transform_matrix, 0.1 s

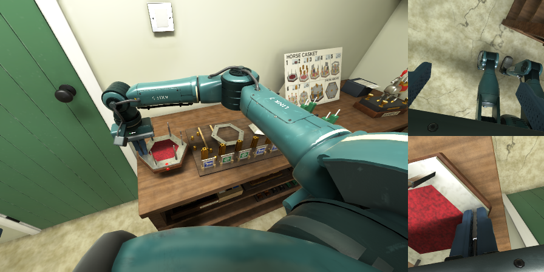R 504 -22 88, -1 -1 -100, 19 98 -1, 5. L 305 262 233, 1 1 -100, 0 -100 -1, 110. Base. Head -29 43. Camera 102 -41 485, 63 -36 -69, -49 -87 0
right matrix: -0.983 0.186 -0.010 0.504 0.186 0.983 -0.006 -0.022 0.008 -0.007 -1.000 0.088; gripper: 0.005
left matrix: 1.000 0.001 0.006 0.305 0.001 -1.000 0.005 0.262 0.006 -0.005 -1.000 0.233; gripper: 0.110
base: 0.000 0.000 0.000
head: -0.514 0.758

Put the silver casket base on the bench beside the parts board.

right matrix: -0.982 0.187 -0.014 0.504 0.187 0.982 -0.035 -0.023 0.008 -0.037 -0.999 0.069; gripper: 0.000
left matrix: 1.000 0.001 0.007 0.304 0.001 -1.000 0.005 0.263 0.007 -0.005 -1.000 0.233
